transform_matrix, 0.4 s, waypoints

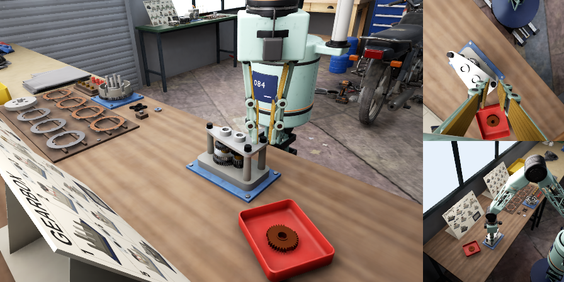R 614 330 946, 0 0 -100, -64 77 0, 25. Base. Camera 1080 636 1245, -61 -61 -50, -69 72 -3
matrix: -0.772 -0.636 -0.002 0.614 -0.636 0.772 0.000 0.330 0.002 0.002 -1.000 0.946; gripper: 0.025
base: 0.000 0.000 0.000

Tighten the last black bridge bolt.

matrix: -0.492 -0.871 -0.002 0.614 -0.871 0.492 -0.001 0.330 0.002 0.002 -1.000 0.964
base: 0.000 -0.001 0.000
